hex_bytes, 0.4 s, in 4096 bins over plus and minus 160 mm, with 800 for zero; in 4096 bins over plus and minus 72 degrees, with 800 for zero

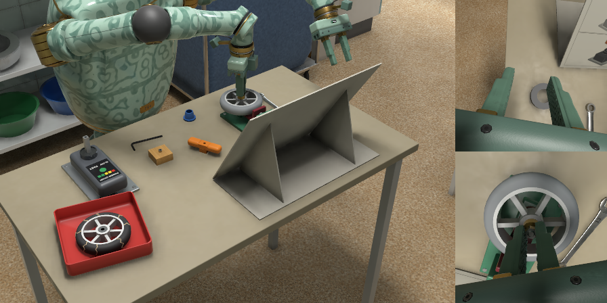R 28 887 1494, 0 100 0, 30 0 95, 12. L 319 823 1558, 29 77 -57, -89 1 -45, 41. Camera 1799, -1 60 80, 100 1 0

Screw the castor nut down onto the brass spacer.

7FF7F8802803808D46FFF800800800800800800A1B
